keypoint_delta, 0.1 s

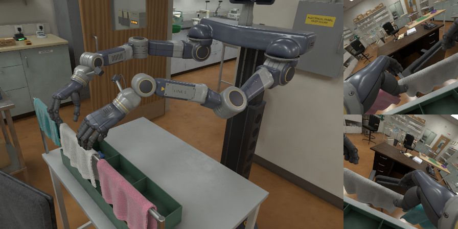R -358 449 799, 3 94 -33, -71 -21 -67, 43, tips 15 18 125, 21 75 126, 4 76 125, -12 76 122, -28 78 109. L -232 448 668, -33 94 5, 71 21 67, 43, tips 15 -18 124, 21 -76 126, 4 -76 125, -12 -77 121, -27 -78 109. Base. Camera 794, 2 46 89, 100 -4 0

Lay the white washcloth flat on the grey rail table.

R500504500503501502496499496t500500500i500500500m500500500r500500500l500501500 L500504500496500496502502502t500500500i500500500m500500500r500500500 B500500500
